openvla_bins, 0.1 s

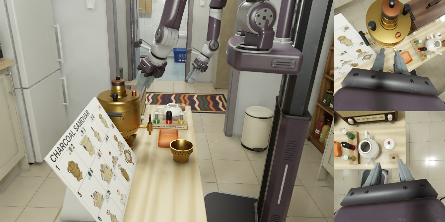R 128 -174 1527, -51 81 28, -11 -39 92, 46. L -89 -98 1045, -40 66 64, 65 -29 70, 28. Base. Camera 608, 2 -92 -38

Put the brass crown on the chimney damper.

128 128 128 128 128 128 124 139 142 126 128 128 128 76 128 128 128
